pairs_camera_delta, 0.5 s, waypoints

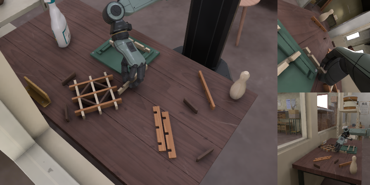R -37 -47 971, -22 84 50, 77 46 -44, 22, tips 19 36 149, 31 76 150, 8 76 149, -13 48 80. Base. Camera 777, -2 -59 -80

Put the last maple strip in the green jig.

position x=+0 y=+0 z=+1 grip=-11 thumb thumb_x=+0 thumb_y=+7 thumb_z=+0 index index_x=+0 index_y=-6 index_z=+0 middle middle_x=+0 middle_y=-5 middle_z=+0 ring ring_x=+0 ring_y=+0 ring_z=+0 | base forward=+0 left=+0 turn_left=+0.0
